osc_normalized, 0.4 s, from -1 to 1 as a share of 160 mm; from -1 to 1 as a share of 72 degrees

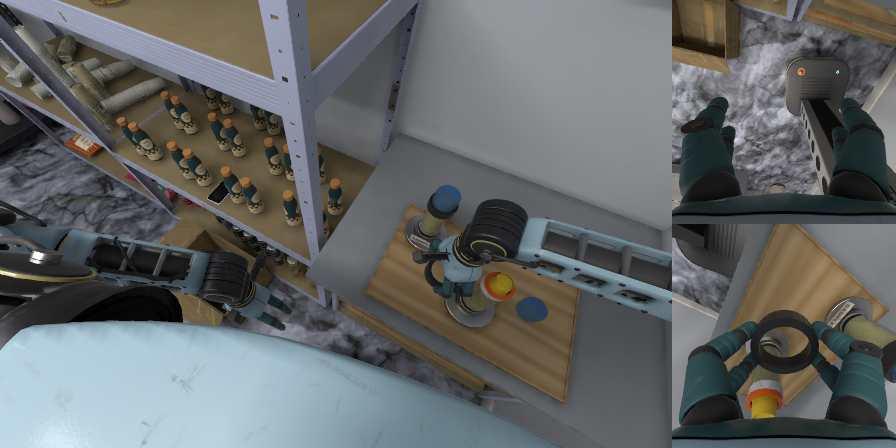R 380 -133 174, 9 0 -100, 93 36 8, 53, tips 19 -34 130, 19 35 131, -19 36 131, -19 -34 131. L 199 239 82, 0 0 -100, 0 -100 0, 112, tips 19 66 131, 19 -66 131, -19 -66 131, -19 66 131. Base. Camera 117 22 727, 48 16 -86, 31 -95 0

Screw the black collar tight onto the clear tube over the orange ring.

[0.029, -0.508, 0.349, -0.025, -0.046, 0.230, 0.31, 0.000, 0.000, 0.000, 0.000, 0.000, 0.000, 0.000, 0.000, 0.000, 0.000, 0.000, 0.000, -0.001, -0.003, 0.001, 0.000, 0.000, 0.000, -1.00, 0.000, 0.000, 0.000, 0.000, 0.000, 0.000, 0.000, 0.000, 0.000, 0.000, 0.000, 0.000, 0.000, 0.000, 0.000]
